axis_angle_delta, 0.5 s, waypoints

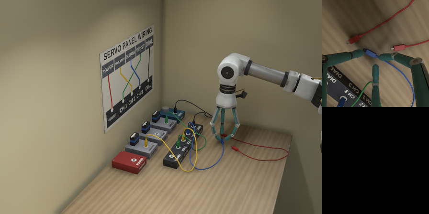R 430 -615 796, 0 -2 -100, -16 99 -2, 31, tips 0 -35 200, 13 8 200, -13 8 200. Base. Camera 394 702 1587, 19 -87 -46, -98 -22 1

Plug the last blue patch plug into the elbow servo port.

position: -0.1 0.1 -1.8; rotation: 0.05 0.05 1.00 1.5; thumb: 0.0 0.0 0.0; index: 0.0 0.0 0.0; middle: 0.0 0.0 0.0
base: 0.0 0.0 0.0
